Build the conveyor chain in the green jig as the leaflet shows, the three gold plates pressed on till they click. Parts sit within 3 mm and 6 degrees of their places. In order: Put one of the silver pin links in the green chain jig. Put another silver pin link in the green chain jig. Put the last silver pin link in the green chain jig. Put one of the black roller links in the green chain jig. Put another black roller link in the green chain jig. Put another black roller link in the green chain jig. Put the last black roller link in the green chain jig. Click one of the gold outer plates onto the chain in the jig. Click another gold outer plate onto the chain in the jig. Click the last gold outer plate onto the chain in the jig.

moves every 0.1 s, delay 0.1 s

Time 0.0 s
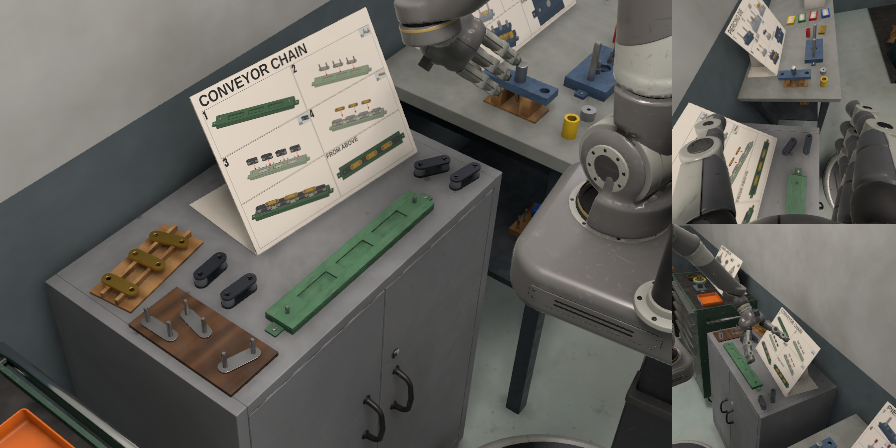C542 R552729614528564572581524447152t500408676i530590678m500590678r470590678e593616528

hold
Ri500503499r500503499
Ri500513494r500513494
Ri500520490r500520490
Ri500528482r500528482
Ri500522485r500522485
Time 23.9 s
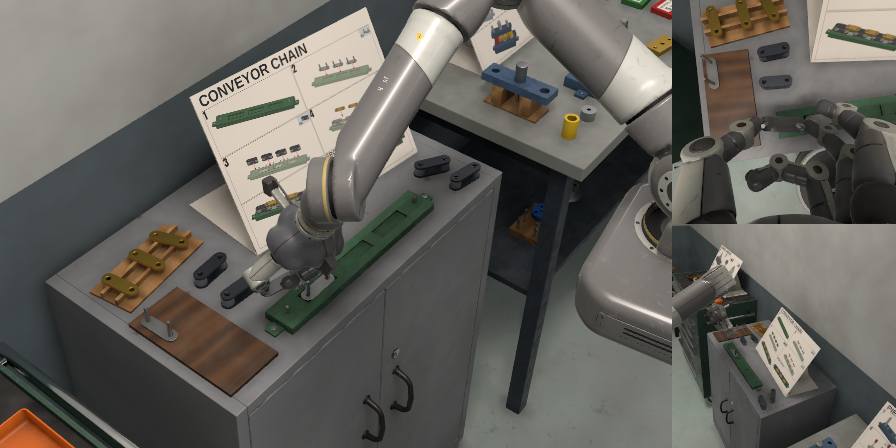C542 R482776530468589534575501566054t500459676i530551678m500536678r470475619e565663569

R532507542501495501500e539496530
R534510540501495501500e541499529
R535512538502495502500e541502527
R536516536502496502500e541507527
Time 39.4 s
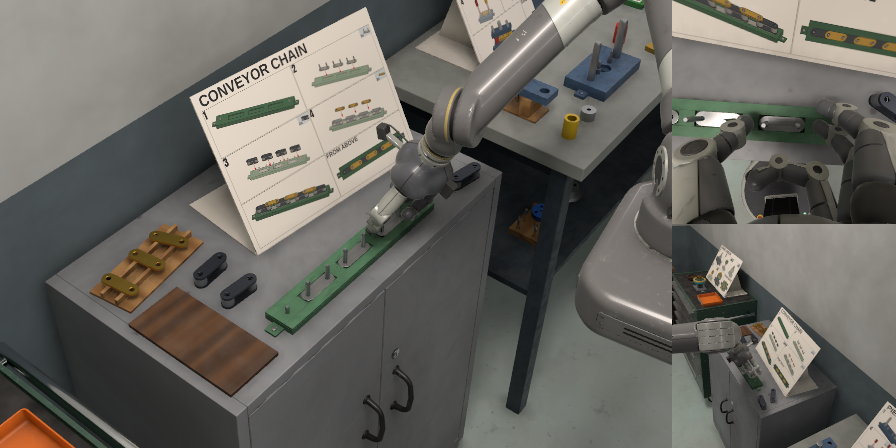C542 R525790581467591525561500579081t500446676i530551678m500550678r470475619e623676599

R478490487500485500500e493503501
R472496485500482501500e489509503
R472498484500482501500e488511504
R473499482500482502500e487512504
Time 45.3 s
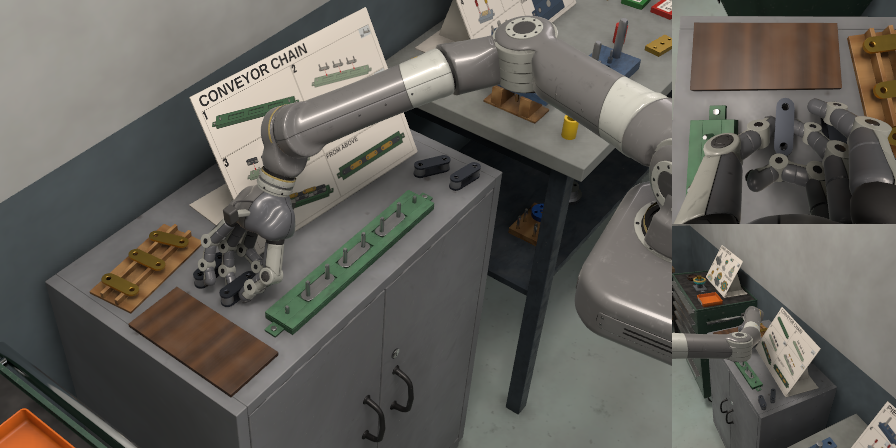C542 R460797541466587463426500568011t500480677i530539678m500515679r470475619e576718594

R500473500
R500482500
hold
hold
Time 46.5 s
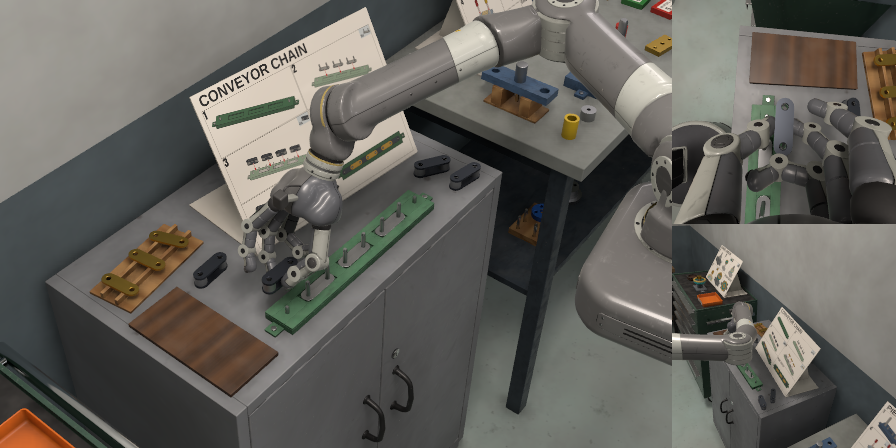C542 R480784534464586465422494563011t500480677i530539678m500515679r470475619e592708601

R508505497
R502502499500499500500
hold
hold
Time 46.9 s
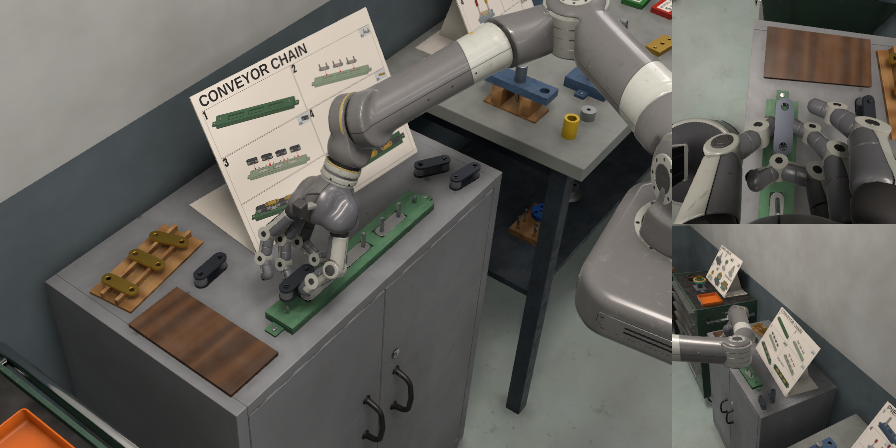C542 R485786533464586464421493561011t500480677i530539678m500515679r470475619e596709602

R500501501
R500504500500501500500
R500507500
R500508500
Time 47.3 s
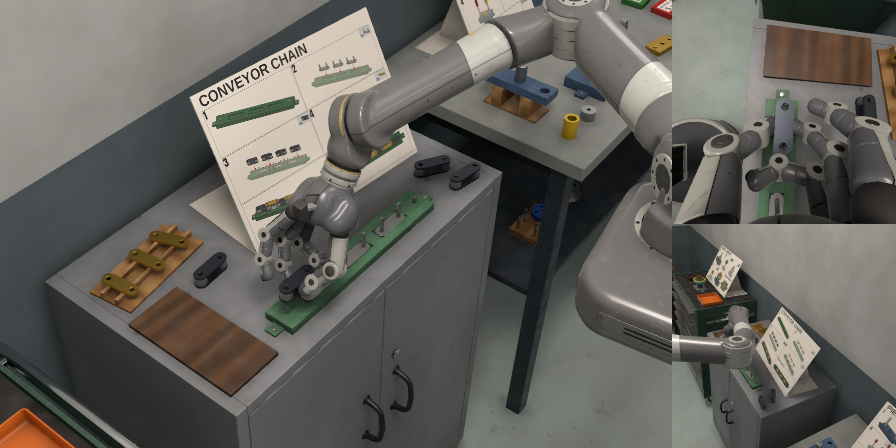C542 R485787533464586464422493562011t500480677i530539678m500515679r470475619e595710602

R500505500
hold
hold
R501506500
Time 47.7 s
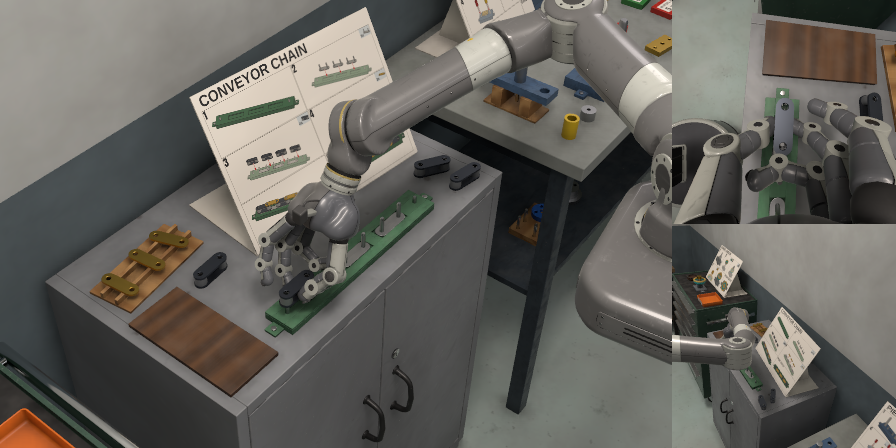C542 R484789533464586464422493562011t500480677i530539678m500515679r470475619e595711602

R500512500
R500512500
R500508500
R500504500
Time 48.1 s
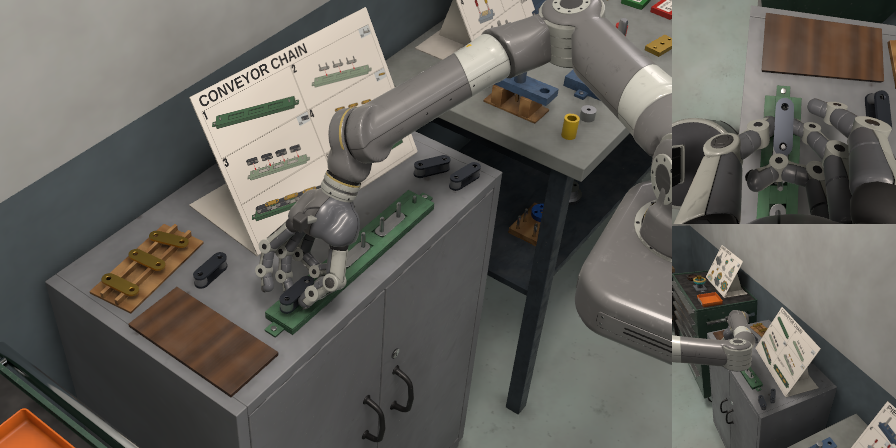C542 R484793533464586464422493562011t500480677i530539678m500515679r470475619e595713602

R500502500m500500499
hold
Rm500499498
Rt500498500m500503499
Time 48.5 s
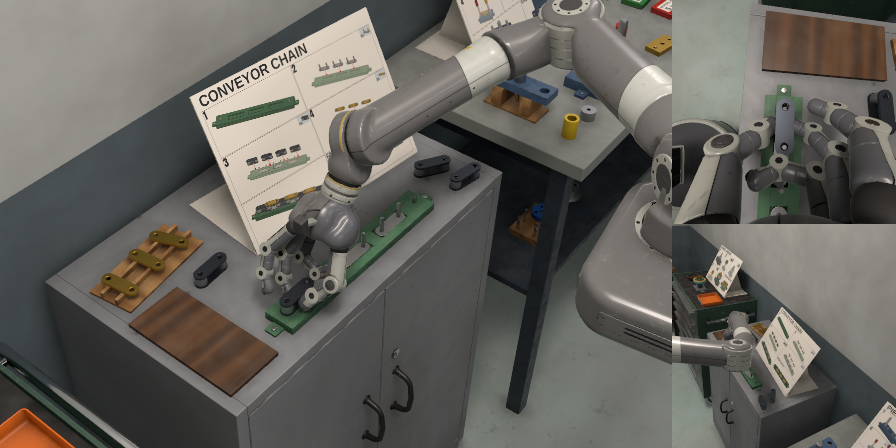C542 R485794533464586464422494562013t500481677i530539678m500517679r470475619e595713602

Rt500483499m500508498
Rt500486497m500508498
Rt500487496m500509498
Rt500485497m500510501
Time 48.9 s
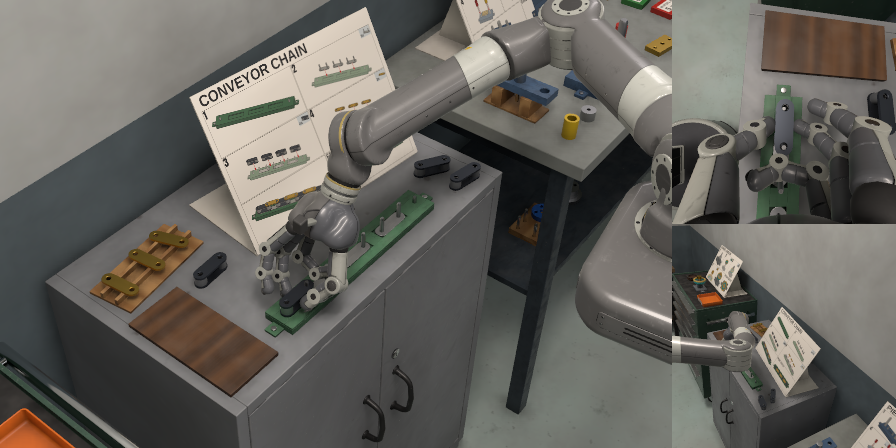C542 R484794533464586464422493562027t500474675i530539678m500524677r470475619e595713602

Rt500484499m500505502
Rt500495502
Rt500503503
Rt500507503m500499500
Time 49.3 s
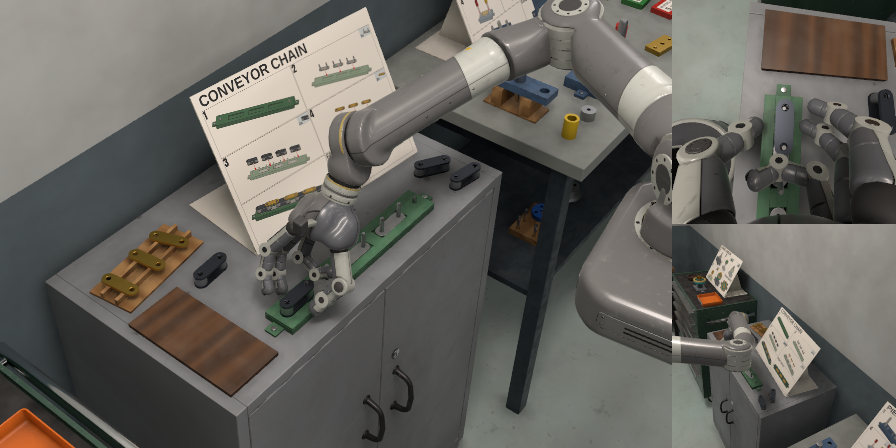C542 R484795533464586464422493562049t500459673i530539678m500531678r470475619e595713602

Rt500506502
hold
Rt500502500
hold
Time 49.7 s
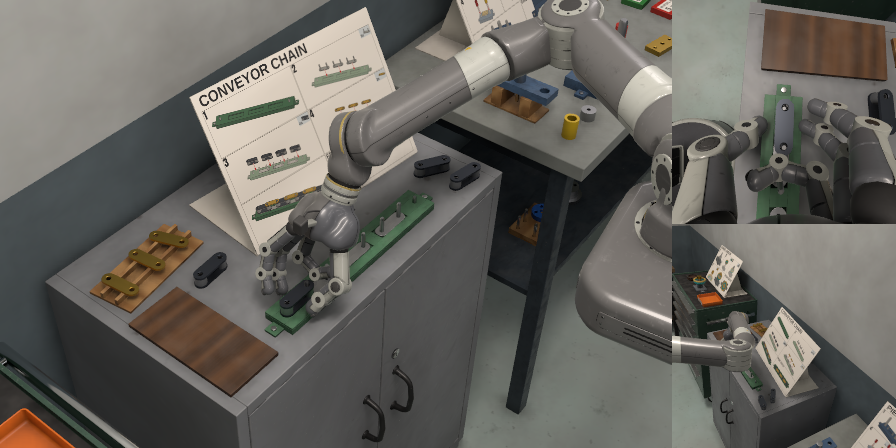C542 R484795533464586464422493562042t500466676i530539678m500531678r470475619e595713602

hold
R500493500t500501500
R500482501
R489479506501500498500
R474484513502499496500e477493492
